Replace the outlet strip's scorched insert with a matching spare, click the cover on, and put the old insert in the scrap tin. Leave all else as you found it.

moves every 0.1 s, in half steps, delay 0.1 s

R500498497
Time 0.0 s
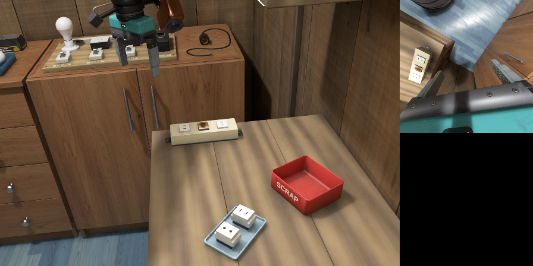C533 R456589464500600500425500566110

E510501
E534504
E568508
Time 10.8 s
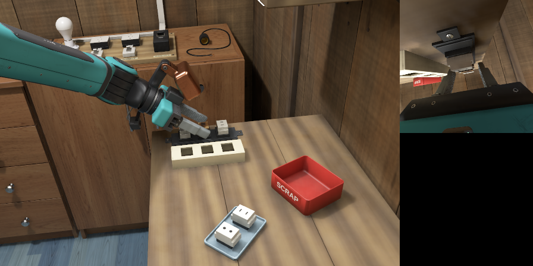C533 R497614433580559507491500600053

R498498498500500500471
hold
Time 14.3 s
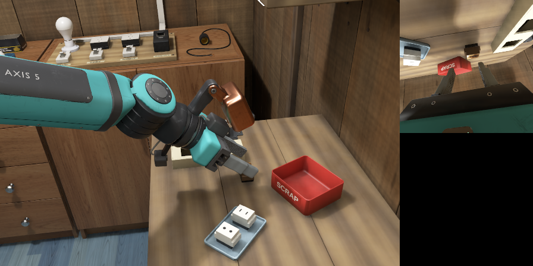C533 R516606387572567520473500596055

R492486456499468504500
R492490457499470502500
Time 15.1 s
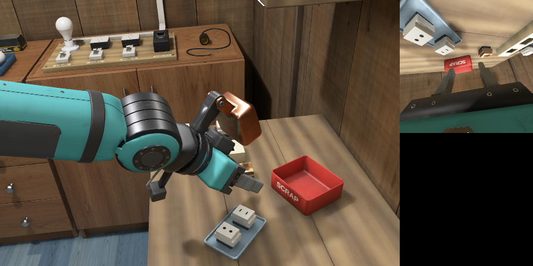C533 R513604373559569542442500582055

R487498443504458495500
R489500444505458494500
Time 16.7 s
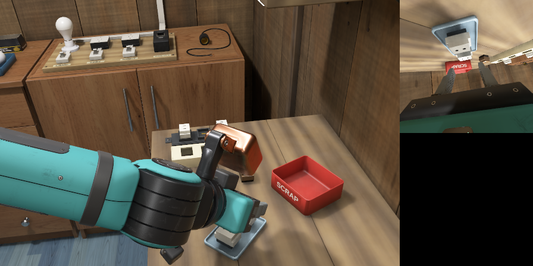C533 R512609365548562563420500561055

R499532498
R499524498
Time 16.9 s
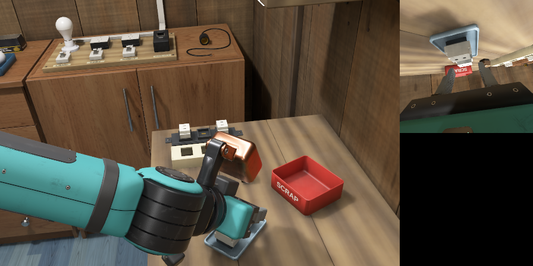C533 R512612365548562563421500561055

hold
hold
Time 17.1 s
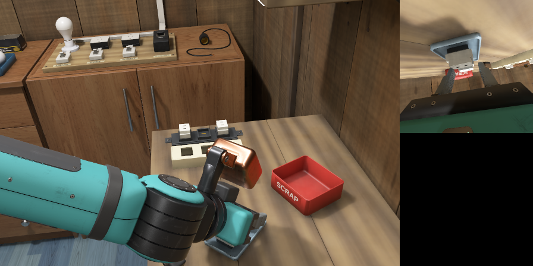C533 R512614365548562563421500561055

hold
R499498498500500500470
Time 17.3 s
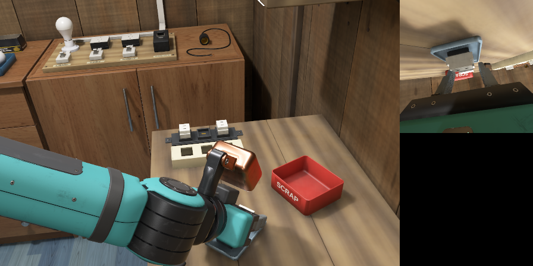C533 R512615365548562563421500561055

hold
hold
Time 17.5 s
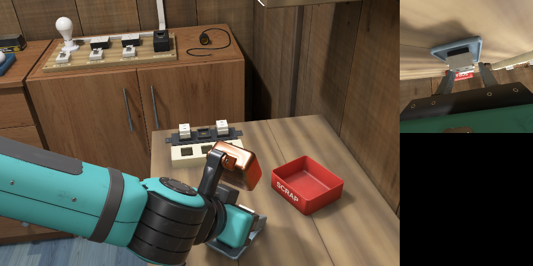C533 R512615365548562563421500561051

hold
hold
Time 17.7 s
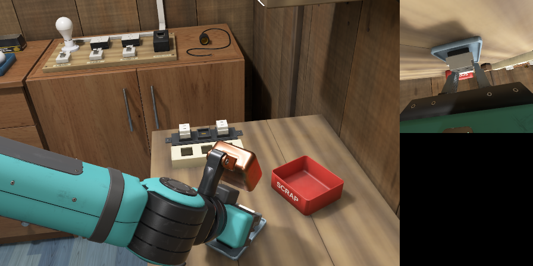C533 R512615365548562563421500561036

hold
R497480502497502502500
R496464511495506504500
R490452536492514506500
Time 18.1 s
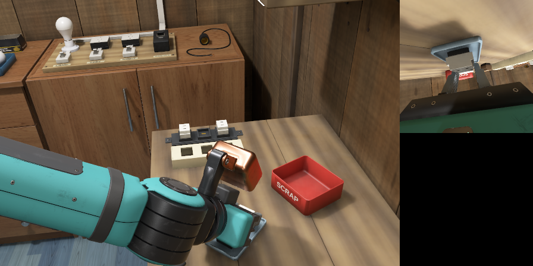C533 R512615365548562562421500561036

R483452562491522507500
R479458576491526508500
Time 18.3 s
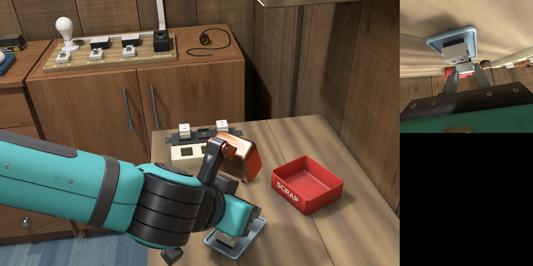C533 R512611366548564560422500563036

R479466579494526505500
R479474577497526503500
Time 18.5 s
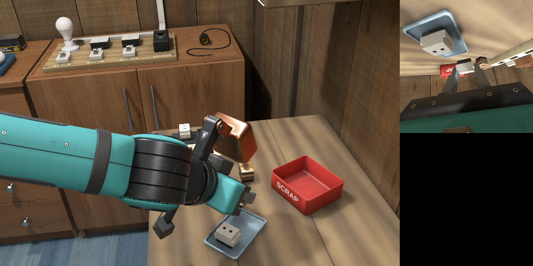C533 R510608373551568554427500569036

R481482574499524501500
R483484569500524500500
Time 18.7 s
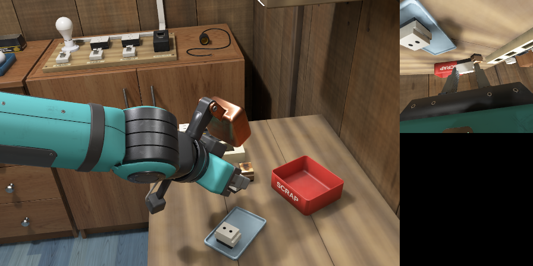C533 R509606379554569549433500574036

R484488565502522501500
R485490564502522501500
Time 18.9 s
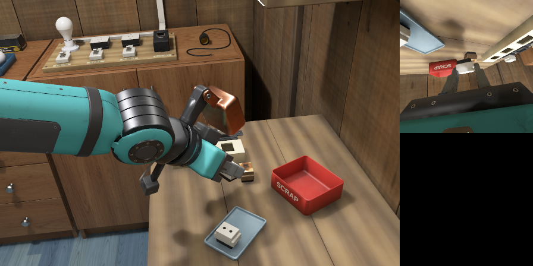C533 R507605386557570543439501579036

R483490567502522501500
R482492568500524500500
